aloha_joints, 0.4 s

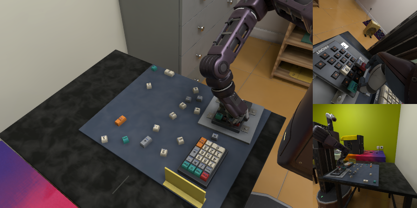R joints 88 48 -125 127 96 -69 -109, 269 -166 63, 15 1 -99, -99 -3 -15, 16, tips 14 19 91, 14 59 92, 6 36 62, -8 34 55, -18 33 50. Torso joints 557. Base. Camera 152 353 665, 43 -54 -72, -82 -56 -6
[1.535, 0.833, -2.176, 2.214, 1.670, -1.202, -1.899, 0.20, 0.014, 0.019, 0.091, 0.014, 0.059, 0.092, 0.006, 0.036, 0.062, -0.008, 0.034, 0.055, -0.018, 0.033, 0.050, 0.557, 0.000, 0.000, 0.000]

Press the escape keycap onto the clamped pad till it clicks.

[1.482, 0.817, -2.186, 2.163, 1.635, -1.174, -1.922, 0.20, 0.014, 0.019, 0.091, 0.014, 0.060, 0.092, 0.006, 0.036, 0.061, -0.008, 0.034, 0.055, -0.018, 0.033, 0.050, 0.557, 0.000, 0.000, 0.000]
